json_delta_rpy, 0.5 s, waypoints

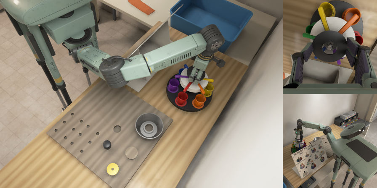R 700 308 1052, -6 15 -99, 36 -92 -16, 77. Base. Camera 958 -302 1826, -37 37 -85, 67 74 4

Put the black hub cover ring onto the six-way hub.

{"arm": {"position": {"x": 2.6, "y": -2.5, "z": -12.3}, "rotation": {"roll": 4.5, "pitch": 1.9, "yaw": 0.0}, "grip": 0.56}, "base": {"forward": 0.0, "left": -0.1, "turn_left": 0.0}}
